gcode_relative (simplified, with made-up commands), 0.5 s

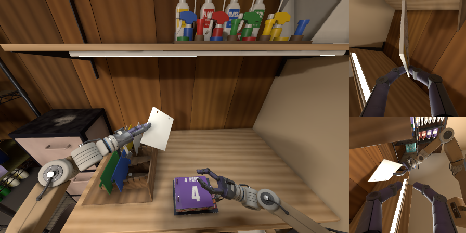R 374 -117 1044, 21 89 40, -97 13 22, 24, tips 0 -20 146, 0 20 147. L 532 104 1191, 73 -68 -3, 61 67 -43, 0, tips 0 7 145, 0 -7 146. Base. Head -2 32. Camera 106 -3 1502, 85 -3 -53, -3 -100 0

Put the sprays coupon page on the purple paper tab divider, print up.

T1 G91 G1 X25.9 Y28.0 Z60.3 A23.3 B12.2 C10.7 S23.8
T2 G91 G1 X-102.5 Y-19.0 Z0.7 A-17.6 B-11.3 C-20.2 S0.0
